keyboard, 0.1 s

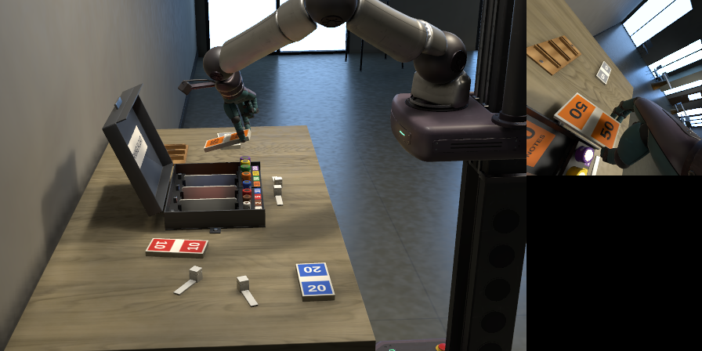R -59 555 1684, 27 96 -1, 4 -1 100, 52, tips 15 13 124, 24 80 125, 6 80 125, -10 43 56, -22 42 51. Base. Camera 671, -1 37 93, 100 1 0

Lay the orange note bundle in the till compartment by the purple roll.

> a10 f4 s12 q1 l2 x15
